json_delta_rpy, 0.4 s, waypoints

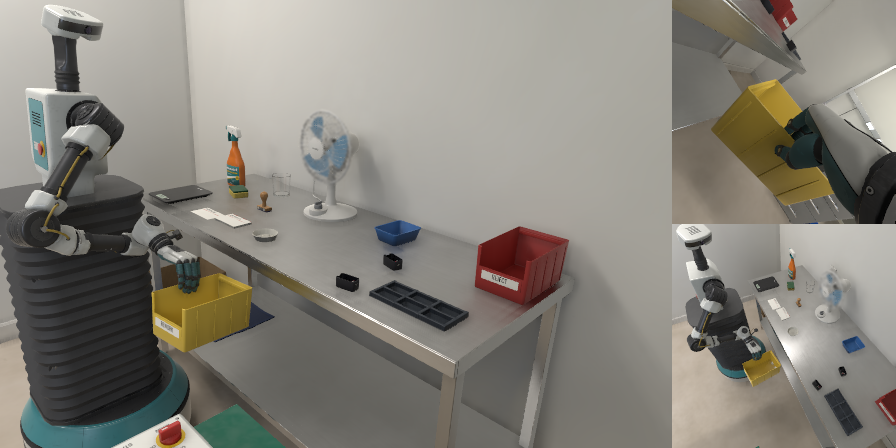R 136 -427 740, -10 -40 -91, 42 -84 33, 0, tips 16 41 124, 21 55 125, 3 50 125, -12 49 122, -28 50 109. Camera -483 -1653 1414, 66 67 -33, 72 -70 3

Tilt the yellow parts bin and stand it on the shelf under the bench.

{"arm": {"position": {"x": -0.7, "y": 0.3, "z": -96.6}, "rotation": {"roll": -0.4, "pitch": 0.5, "yaw": 0.0}, "thumb": {"thumb_x": -3.0, "thumb_y": 36.0, "thumb_z": -21.0}, "index": {"index_x": -2.5, "index_y": -25.4, "index_z": -13.3}, "middle": {"middle_x": 2.6, "middle_y": -14.0, "middle_z": -8.3}, "ring": {"ring_x": 0.6, "ring_y": -3.3, "ring_z": -1.5}, "little": {"little_x": 1.3, "little_y": -1.5, "little_z": -0.7}}}
